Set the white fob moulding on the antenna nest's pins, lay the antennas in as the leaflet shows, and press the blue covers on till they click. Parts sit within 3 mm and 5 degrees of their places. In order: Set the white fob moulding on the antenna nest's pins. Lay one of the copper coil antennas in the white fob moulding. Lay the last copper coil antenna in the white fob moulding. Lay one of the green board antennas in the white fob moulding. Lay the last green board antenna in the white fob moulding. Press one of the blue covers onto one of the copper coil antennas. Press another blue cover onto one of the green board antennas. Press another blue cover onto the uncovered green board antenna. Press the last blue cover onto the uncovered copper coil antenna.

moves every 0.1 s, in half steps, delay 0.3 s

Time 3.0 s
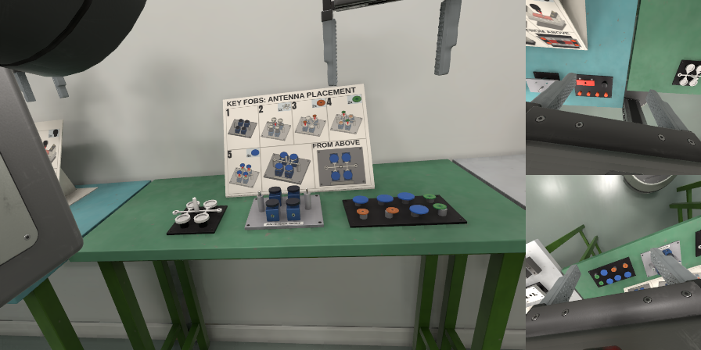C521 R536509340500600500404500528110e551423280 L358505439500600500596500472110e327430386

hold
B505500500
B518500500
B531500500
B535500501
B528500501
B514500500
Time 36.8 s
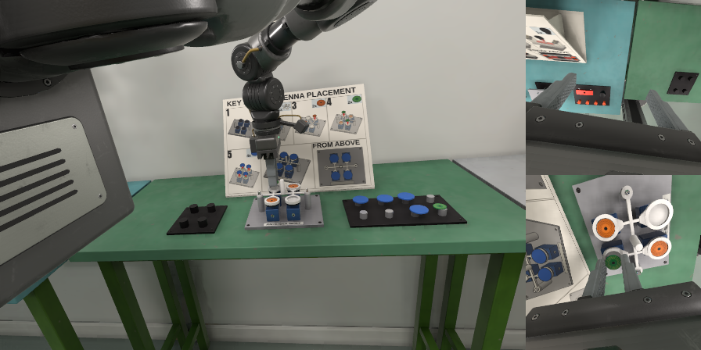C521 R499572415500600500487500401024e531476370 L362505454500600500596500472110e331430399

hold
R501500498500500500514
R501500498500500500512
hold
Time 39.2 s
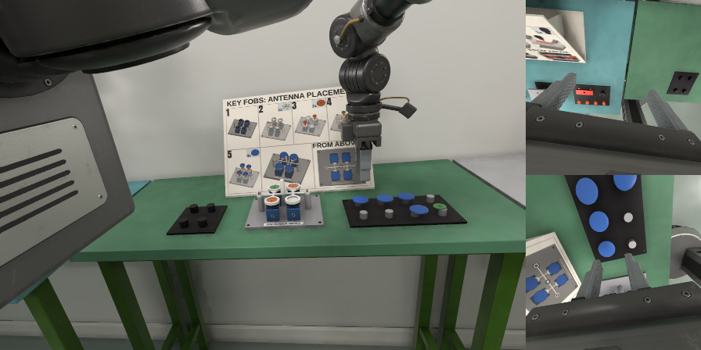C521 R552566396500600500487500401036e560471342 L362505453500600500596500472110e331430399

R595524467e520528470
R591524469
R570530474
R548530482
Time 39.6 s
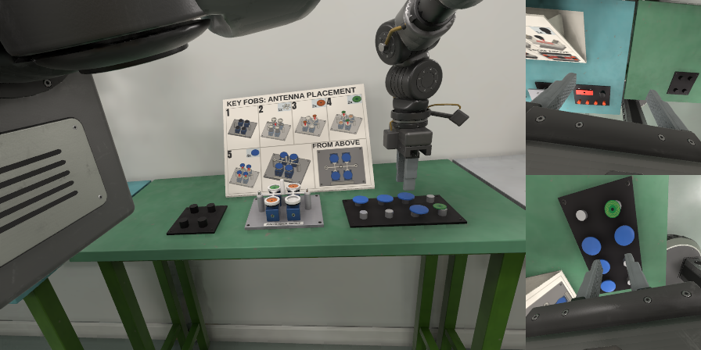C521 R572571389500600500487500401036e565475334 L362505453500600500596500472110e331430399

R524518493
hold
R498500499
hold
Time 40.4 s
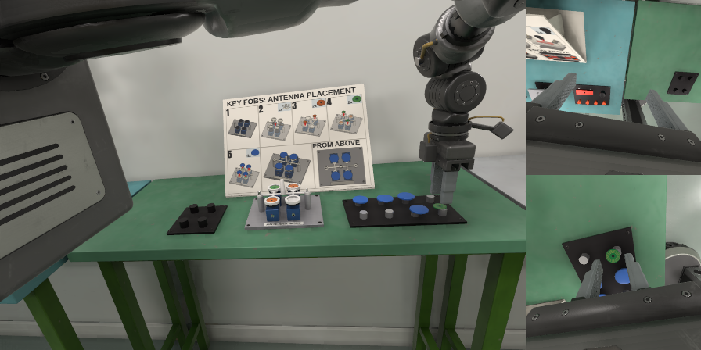C521 R586577384500600500487500401036e567481331 L362505453500600500596500472110e331430400

R500524500
R500514500
hold
hold
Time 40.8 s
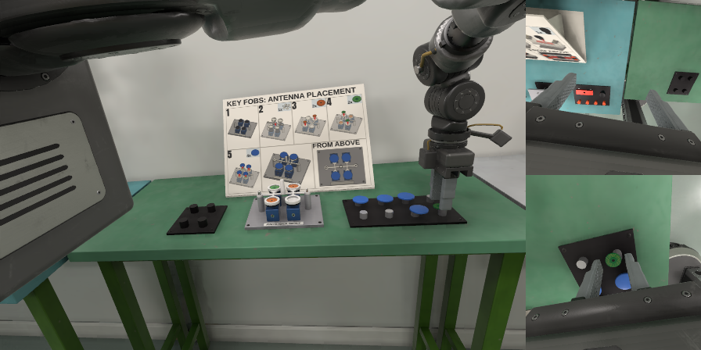C521 R586582384500600500487500401036e567483332 L362505453500600500596500472110e331430400

hold
R500500500
R500500500500500500483
hold
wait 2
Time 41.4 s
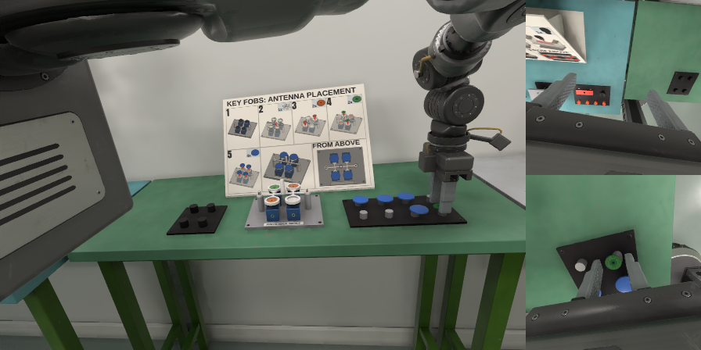C521 R586583384500600500487500401036e566484333 L362505453500600500596500472110e331430400

R500498504
R493484505502500501494
R477470508
R448466509500500500500
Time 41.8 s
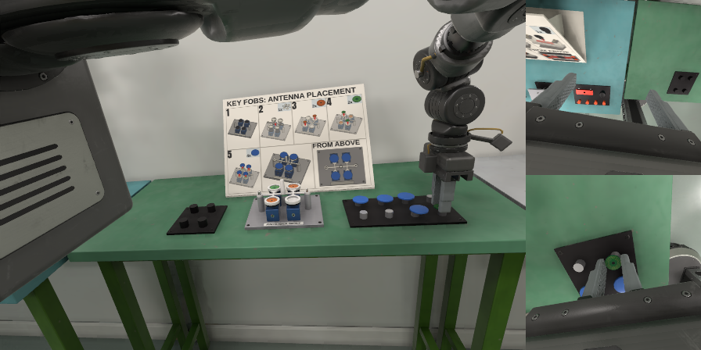C521 R586583383500600500487500401024e566484332 L362504453500600500596500472110e331430400

R418472509
R401478511
R397482515
R393484518
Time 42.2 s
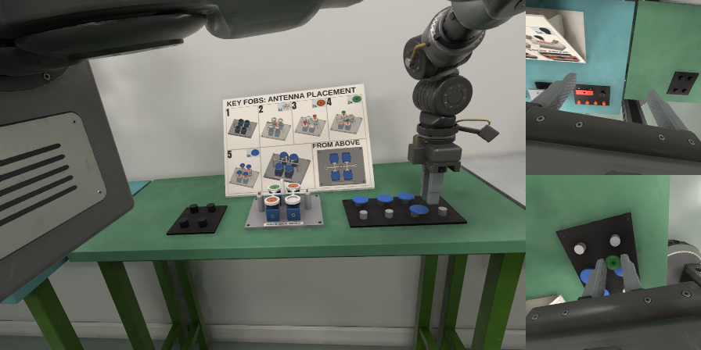C521 R578577385500600501487501401024e567481331 L362505453500600500596500472110e331430400

R392486515
R396486513
R396484513e473486542
R392484515e467488548
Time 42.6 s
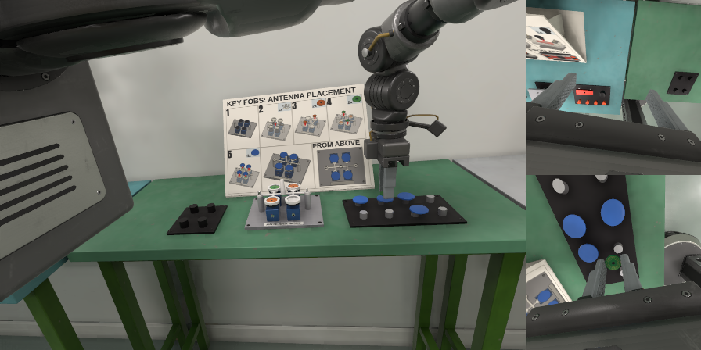C521 R556574388500600500487500401024e566479333 L362505453500600500596500472110e331430400

R394486516e467492548
R394486516
R397488515e454486557
R403500512e449484557
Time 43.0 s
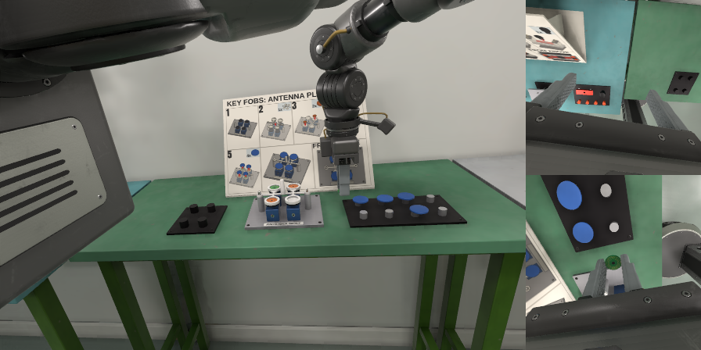C521 R534571391500600500487500401024e561477341 L362505453500600500596500472110e331430399

R420512510e453494550
R452522506
R481526501
R497518501
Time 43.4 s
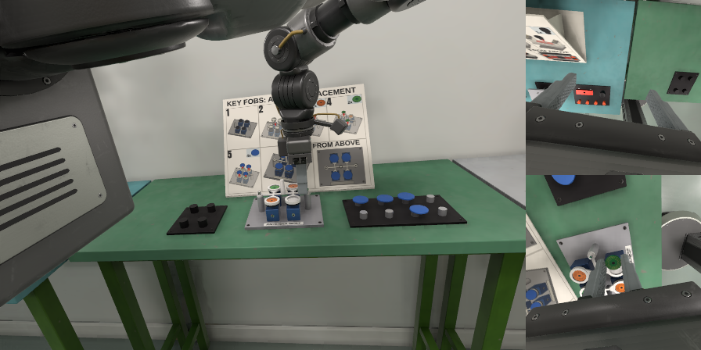C521 R513569394500600500487500401024e552475353 L362505453500600500596500472110e331430399

hold
hold
hold
hold
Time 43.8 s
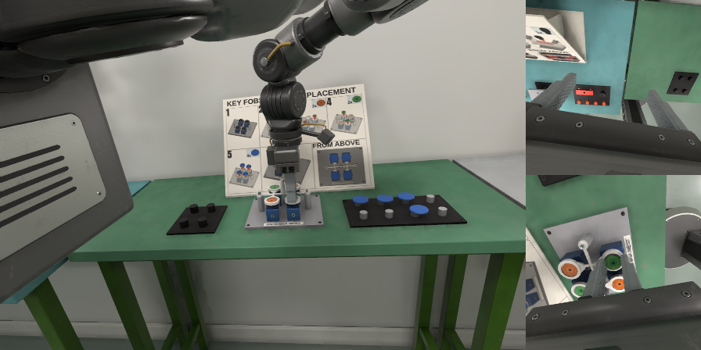C521 R509574395500600500487500401024e548477357 L362505453500600500596500472110e331430399

hold
R503500499500500500523
hold
hold
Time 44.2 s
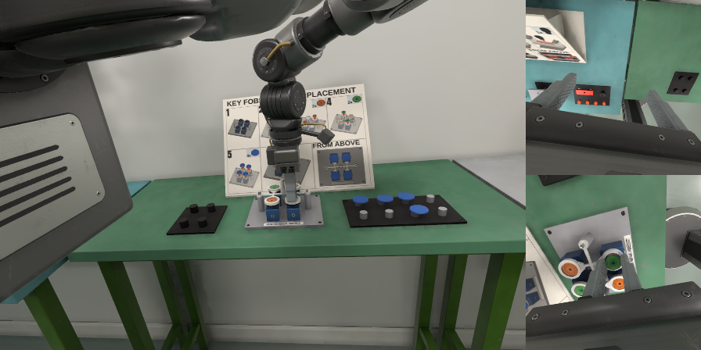C521 R508573395500600500487500401024e548477357 L362505453500600500596500472110e331430399

hold
hold
hold
R504490500
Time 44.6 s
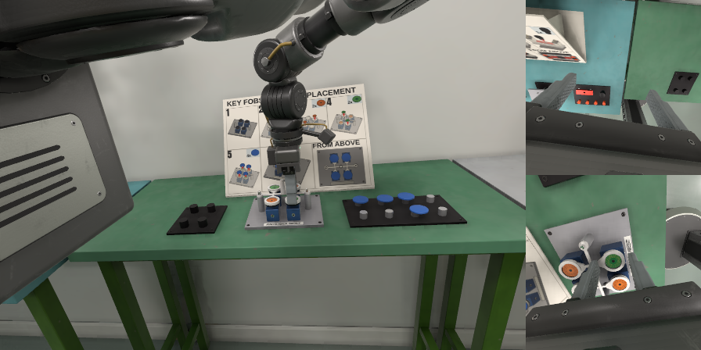C521 R509574395500600500487500401047e548477357 L362505453500600500596500472110e331430399

R511474501
R534470504
R568484509
R595502512
R608512514
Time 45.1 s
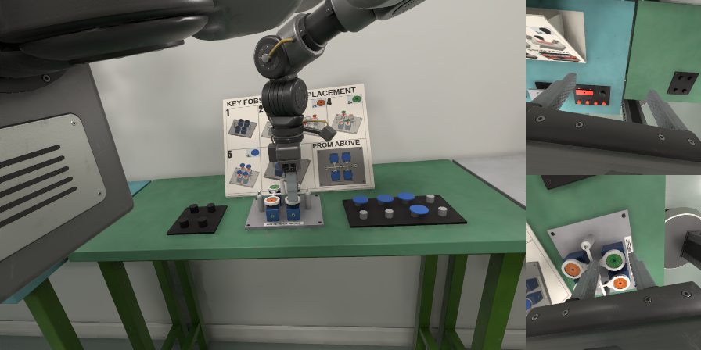C521 R511570395500600500487500401047e550475355 L362505453500600500596500472110e331430399

R608518514e524508472
R605520515e514504482
R591522512e511512488
R568526509e505518496
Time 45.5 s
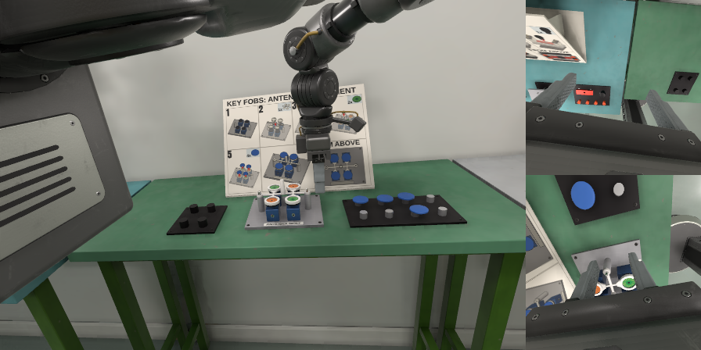C521 R531571398499600500487500401047e556476348 L362505453500600500596500472110e331430399

R543524505
R519514503
hold
hold
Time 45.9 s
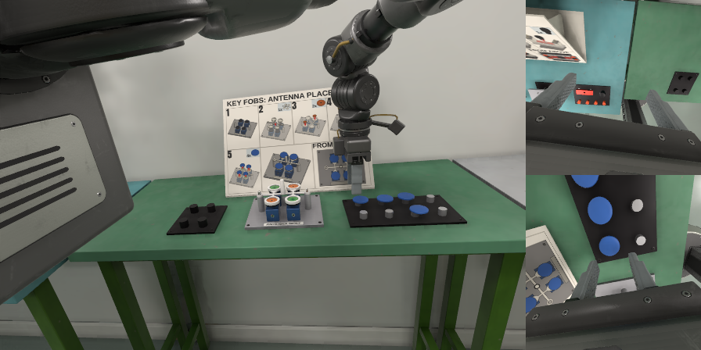C521 R548576400499600500487500401047e557479347 L362505453500600500596500472110e331430399

hold
hold
R500510500
R501520498
